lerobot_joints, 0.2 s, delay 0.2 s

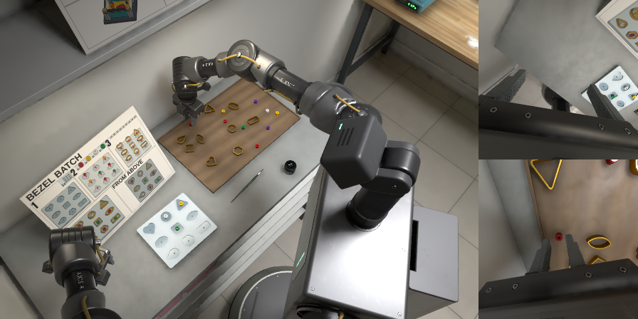R joints 82 35 -125 48 -55 20 43, 603 -484 41, 0 0 -100, -93 37 0, 27. L joints 100 17 -117 78 -68 14 151, 603 193 190, 0 0 -100, 0 -100 0, 110. Torso joints 865. Base. Camera 223 358 1267, 11 -51 -86, -96 -27 4
{"right_j1.pos": 82.1, "right_j2.pos": 35.2, "right_j3.pos": -124.7, "right_j4.pos": 47.6, "right_j5.pos": -54.9, "right_j6.pos": 20.0, "right_j7.pos": 42.8, "right_grip.pos": 25, "left_j1.pos": 99.8, "left_j2.pos": 17.5, "left_j3.pos": -117.0, "left_j4.pos": 77.8, "left_j5.pos": -68.4, "left_j6.pos": 14.1, "left_j7.pos": 150.8, "left_grip.pos": 100, "t1.pos": 865.2, "forward.pos": 0.0, "left.pos": 0.0, "turn_left.pos": 0.0}

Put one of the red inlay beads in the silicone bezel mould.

{"right_j1.pos": 81.2, "right_j2.pos": 34.8, "right_j3.pos": -124.6, "right_j4.pos": 47.1, "right_j5.pos": -54.3, "right_j6.pos": 19.6, "right_j7.pos": 43.0, "right_grip.pos": 25, "left_j1.pos": 99.8, "left_j2.pos": 17.4, "left_j3.pos": -117.0, "left_j4.pos": 77.7, "left_j5.pos": -68.4, "left_j6.pos": 14.2, "left_j7.pos": 150.7, "left_grip.pos": 100, "t1.pos": 865.1, "forward.pos": 0.0, "left.pos": 0.0, "turn_left.pos": 0.0}
